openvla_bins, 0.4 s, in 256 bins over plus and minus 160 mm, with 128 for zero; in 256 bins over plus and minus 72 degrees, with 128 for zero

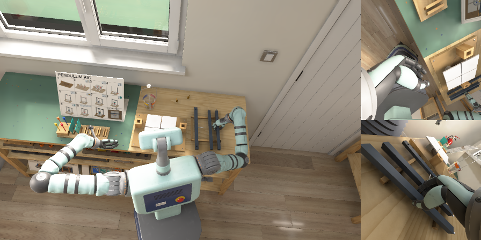R 251 60 1716, -7 53 84, -100 -5 -5, 14, tips 13 26 105, 20 53 105, 6 53 106. L -369 130 1474, 93 -14 33, 19 -58 -79, 15, tips 12 -25 104, 20 -53 105, 5 -53 105. Base. Camera 1486, 7 -53 -84

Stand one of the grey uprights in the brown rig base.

129 113 106 130 128 129 0 129 128 128 128 128 128 128 128 128 128 128 128 128 128 128 49 128 128 128 128 128 128 128 128 128 128 128 128
